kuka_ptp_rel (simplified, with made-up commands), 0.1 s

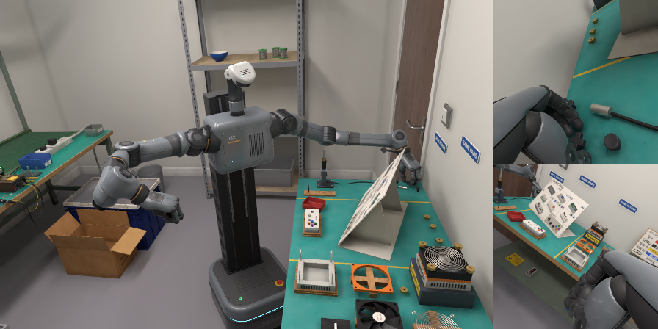R joints 45 95 -44 70 -39 90 108, 500 -419 274, -12 15 -98, 43 90 8, 0, tips 24 44 80, 24 48 124, 6 44 75, -13 40 67. L joints -11 59 38 46 -93 67 111, 363 740 18, 5 1 -100, -100 2 -4, 31, tips 17 -23 124, 26 -70 125, 6 -70 125, -13 -40 67. Torso joints 607. Base. Camera 1475 -532 910, -84 33 -44, 40 91 -8

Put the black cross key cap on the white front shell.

R: PTP_REL {A1 -0.19, A2 0.15, A3 0.03, A4 -0.01, A5 0.19, A6 0.01, A7 -0.20}
L: PTP_REL {A1 -0.77, A2 0.30, A3 0.38, A4 0.98, A5 0.35, A6 0.60, A7 0.30}
L: GRIP(18.7)
L: SET_thumb({thumb_x 0.1, thumb_y -3.1, thumb_z 0.0})
L: SET_index({index_x -1.0, index_y 2.0, index_z 0.0})
L: SET_middle({middle_x 0.0, middle_y 2.0, middle_z 0.0})
